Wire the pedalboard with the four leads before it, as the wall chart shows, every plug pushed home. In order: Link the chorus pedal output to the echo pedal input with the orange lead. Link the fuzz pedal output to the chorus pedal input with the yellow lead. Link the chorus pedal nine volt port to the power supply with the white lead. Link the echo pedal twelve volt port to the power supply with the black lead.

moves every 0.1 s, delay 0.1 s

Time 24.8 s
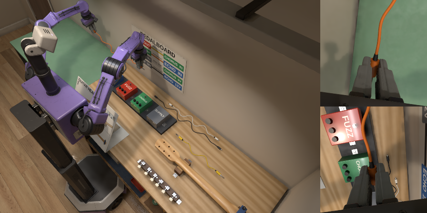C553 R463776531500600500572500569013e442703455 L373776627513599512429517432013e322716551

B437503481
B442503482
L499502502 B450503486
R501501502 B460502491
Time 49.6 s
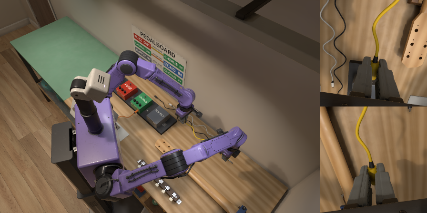C553 R582790381500600500574500567013e512714341 L531791438500600500426500433013e462689450

hold
R499500500
hold
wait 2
B496500502
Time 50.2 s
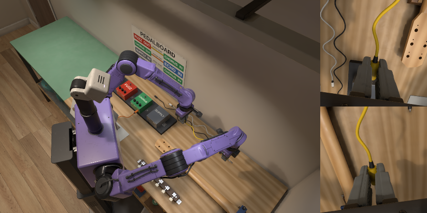C553 R582790382500600500574500567013e512713341 L531791438500600500426500433013e462689450

B485500507
B469500514
B455499522
R492494500 L491496500 B446498527
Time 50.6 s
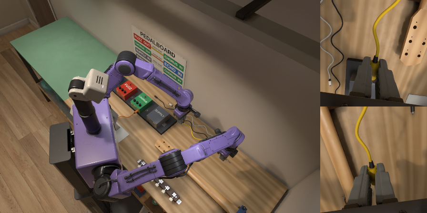C553 R578792383499600500573501568013e507714341 L526791439499600500427499432013e456689449

B443498528
R496497501500500499500 B446499525
B455499520
B468499514
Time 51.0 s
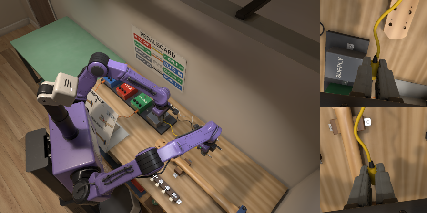C553 R553789389501600500568500574013e488713342 L497790441501600500432500426013e429689446

R506504499 L506503500 B485500507
B496500506
L504502501 B501500516
B501500531
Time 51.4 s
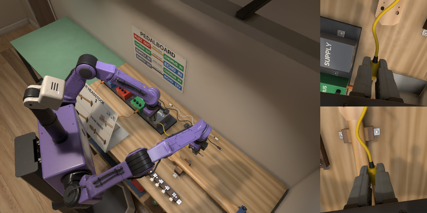C553 R545790391501600500565499576013e481713342 L488790441500600500435500424013e418689444

R499499502 B501500546
R497498503 L496499502 B500500558
B499500567
R498500502 B500500574
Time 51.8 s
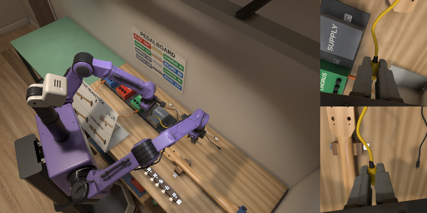C553 R543790410500600500556500583013e484713354 L480791453500600500444500417013e410689448

R500500501 L500500501 B500500578
B500500579
B500500577
B500500573
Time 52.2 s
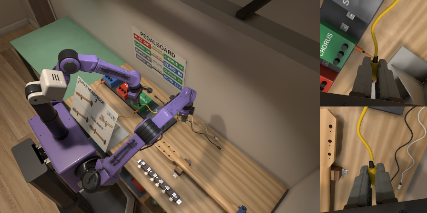C553 R531791445500600500536500593013e486713378 L460791473500600500463500407013e393689453

B500500566
B500500557
B500500545
R501500498 B500500532
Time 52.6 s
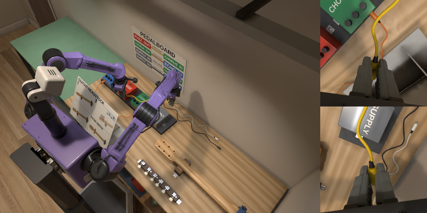C553 R513790473500600500518500598013e483713398 L438791487500600500482500402013e377689454

L502499498 B500500517
R502500498
R502500498
hold
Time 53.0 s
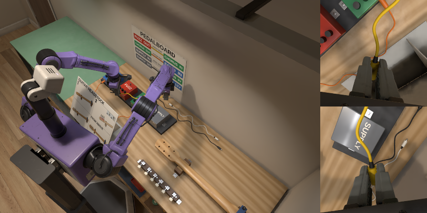C553 R507790481500600500511500599013e481713404 L431791490500600500488500401013e372689453

L501500500
hold
hold
hold
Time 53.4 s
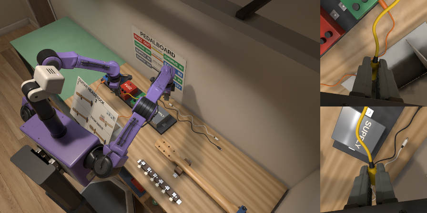C553 R508790480500600500512500599013e481713403 L432791489500600500488500401013e372689453

hold
R496497500500498500500 L500497501500505500500
R491495501501496500500 L499495503500510499500
R483495503501494500500 L497496505500516498500
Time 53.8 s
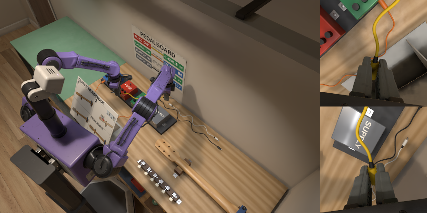C553 R507790480500600500511500599013e481713403 L432790489500600500487500401013e372689453

R477499503501492501500 L496499506501520498500
R474503504502491501500 L495503507501522498500
R474507504502491501500 L496506507501522498500
R476509504502491501500 L497509507501522498500
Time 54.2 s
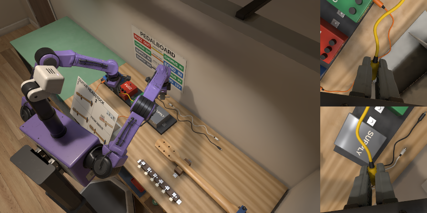C553 R500790481500600502502498600013e479710403 L431790491502600500465501406013e369689456

R475510504502491501500 L497510507501522498500
R475510504502491501500 L496511507501522498500e489508519
R475511504502492501500 L496510507501522498500
R475511504501492501500 L496511507501522498500
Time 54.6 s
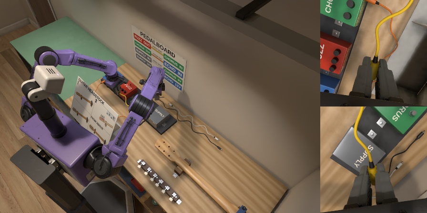C553 R492793483498600504491496599013e477709403 L430793494505600500441503420013e365691462

R475512503501491501500 L496511507500522498500
R476512503502491501500 L497512506500522498500
R476512503502491501500 L497512506500522498500
R476512504502491501500e497503503 L497512506501522498500
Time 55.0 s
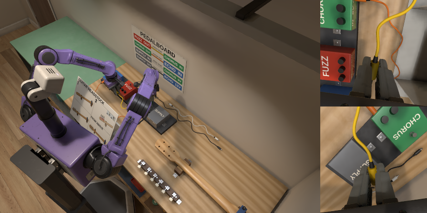C553 R483797484497600506480494598013e476709404 L428797497507600499421505439013e362694468

R476512504502491500500e497504504 L496512507501522497500
R476512504502492500500e497504504 L496512506501522497500
R476512503502492500500 L496512506501522498500
R476512503502491501500 L496513506501522498500
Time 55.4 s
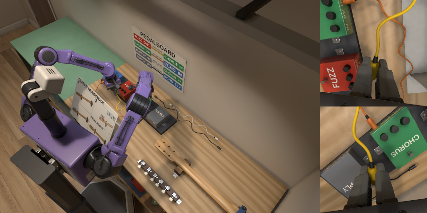C553 R474802485496600508470491595013e474710406 L427802499510600498407508463013e358699474

R476513503502491501500 L497513506501522498500
R477513504502491501500 L497513506500522498500
R476513504501491501500 L497512506501522498500e489518516
R477513504501491501500 L496513506501522498500e489518515
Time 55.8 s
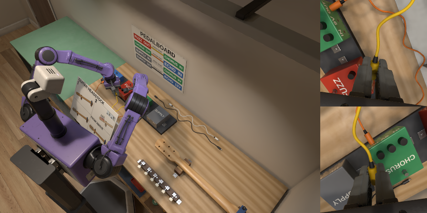C553 R465806487494599509460489591013e472711408 L426806501511599496401511490013e355704479

R476513503502492501500 L496513506501522498500
R477514503502492501500 L495513506501522498500
R476513503502491501500 L496513506500522498500
R477513503502491500500 L496514506500522498500
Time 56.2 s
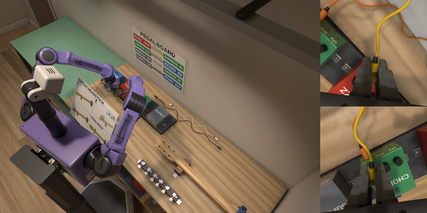C553 R457811488492599510450487586013e470714411 L424811503512599494402513518013e352710484

R477513503502491500500 L496514506500522498500
R477514503502491500500 L496513506501522498500
R476514504502491501500 L496513506501522498500
R477513503502492501500 L497513505501522498500
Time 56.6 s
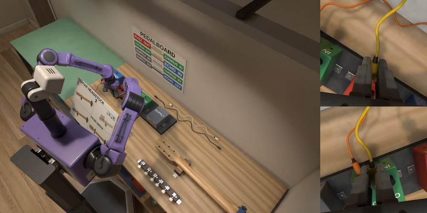C553 R449816489490599511441485579013e467717413 L423816506512599490412515544013e350716487

R478513503502492501500 L497513505501521498500e494519508
R482510503501493501500 L497511505501518498500
R486509502501495501500 L497508504501513498500
R492504501501497500500 L498505502500508499500
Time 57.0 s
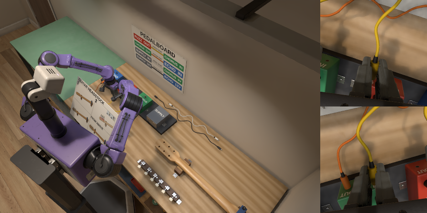C553 R441821490488599512433483573013e465720416 L422821508512599488426517566013e348722490

hold
hold
hold
hold
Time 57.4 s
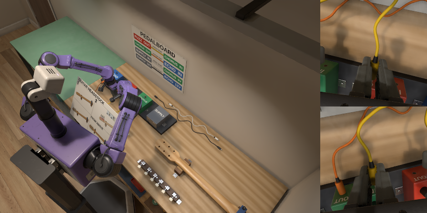C553 R439822491488598513431482571013e464721416 L421822508512598487432517571013e347724491

hold
hold
R501500501
hold
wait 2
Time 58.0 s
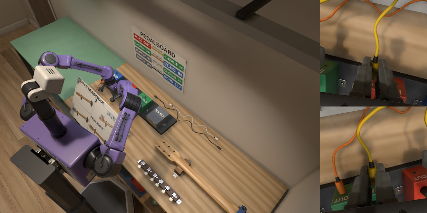C553 R439822491488598513431482571013e464721417 L421822508512599488431517571013e347724491

R498509496 L499509496
R497518492499500500500 L498518493
R498525491e503513504 L499525492
R501524494e504513503 L501524494
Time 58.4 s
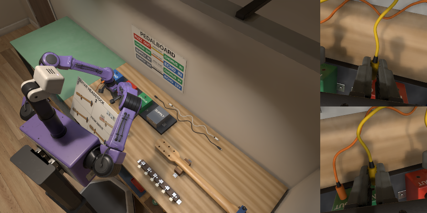C553 R438826489488599512431483571013e464722417 L421826507512599488431517571013e348725491

R504519498 L503519497
R505513500 L504512500
R504506502 L505505502
R504501503 L505502504
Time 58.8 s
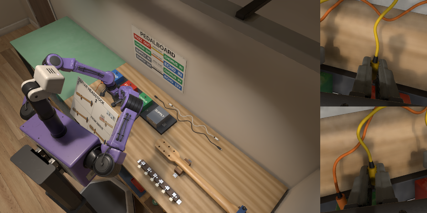C553 R440833489488599512431483571013e465727418 L422832506512599487431517571013e351728491

R505499505 L505500505
R507500506 L506500506
R508500508 L508500507
R510500509 L510500509
